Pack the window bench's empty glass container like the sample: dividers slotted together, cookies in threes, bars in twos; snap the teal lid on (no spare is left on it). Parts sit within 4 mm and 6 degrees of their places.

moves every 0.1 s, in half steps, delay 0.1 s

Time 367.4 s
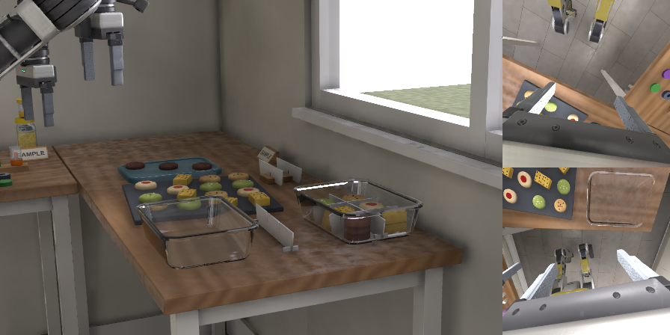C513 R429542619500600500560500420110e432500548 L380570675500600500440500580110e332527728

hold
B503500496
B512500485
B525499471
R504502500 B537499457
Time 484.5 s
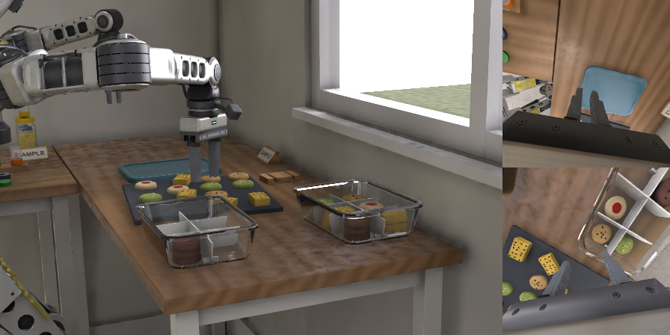C513 R475595643499600496452496412060e451528582 L405573771500600500593500537015e337535788

R505502607507504498500
R504502605503504499500
R504508603
R503516600503504499500e520496596
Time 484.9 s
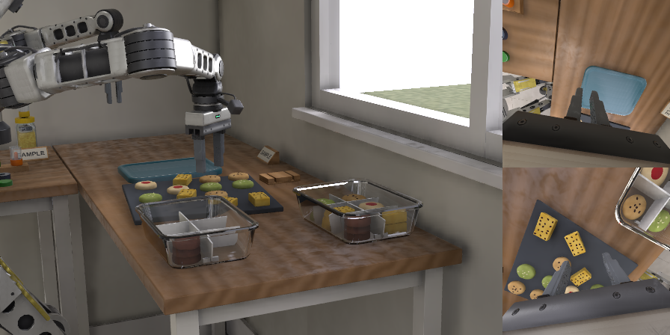C513 R476595667500600499450499414060e459526601 L405573771500600500593500537015e337535788

R503528589e514506585
R503538568
R503540540500500500500
R506530513
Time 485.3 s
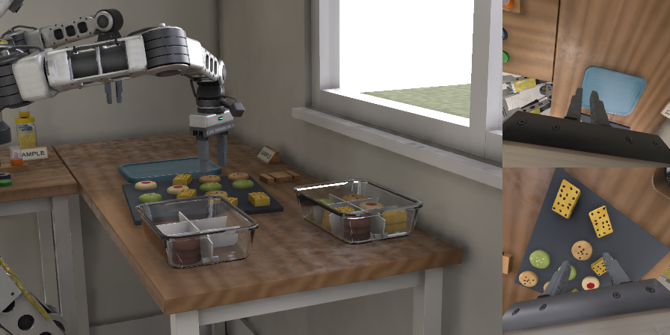C513 R477602684500600500448500414060e461529617 L405573771500600500593500537015e337535788

R504518500
R503508497
hold
R501500498
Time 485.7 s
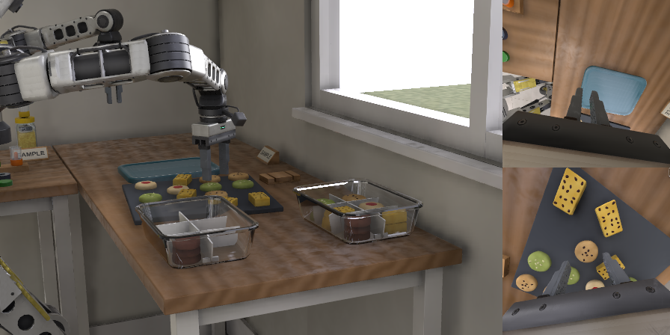C513 R478606684500600500448500414060e461530617 L405573771500600500593500537015e337535788

hold
hold
hold
R500516500
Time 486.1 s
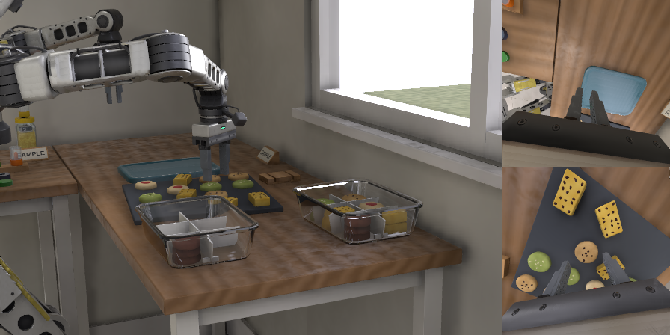C513 R478606684500600500448500414060e461530617 L405573771500600500593500537015e337535788

R498532499
R499538497
R501534498
R500532500
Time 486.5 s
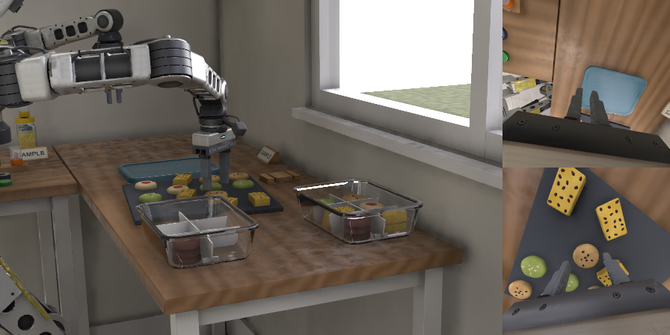C513 R478613684500600500448500414060e462534618 L405573771500600500593500537015e337535788

R500528500
R500516500
R500506500
hold
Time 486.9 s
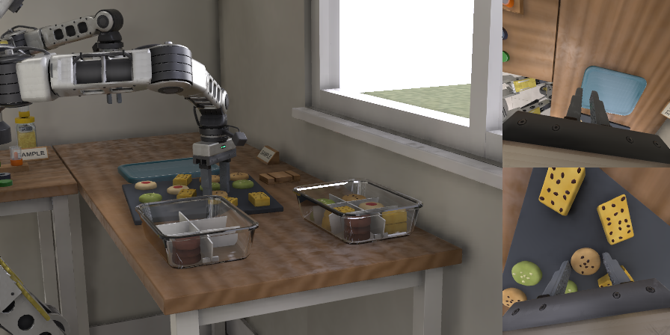C513 R478617684500600500448500414060e462536619 L405573771500600500593500537015e337535788

R500500500500498500497
R500500500500498500496
hold
R500498500500500500497
